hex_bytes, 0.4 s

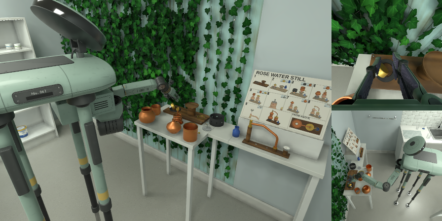R 61 607 1468, 42 68 59, 82 0 -58, 29. Base. Camera 724, -1 44 90, 100 2 0

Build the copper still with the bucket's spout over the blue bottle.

7D87B77F683A7505CD777800800800
